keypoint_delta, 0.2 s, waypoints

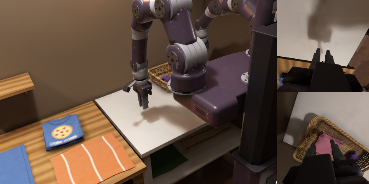R 311 698 1465, -1 100 4, -27 3 -96, 50. L -48 705 1038, 0 100 0, 50 0 -86, 21. Base. Camera 806, -5 52 85, 99 10 0

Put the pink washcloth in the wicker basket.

R508474487501501497501500497 L500500500500500500500500500 B500500500
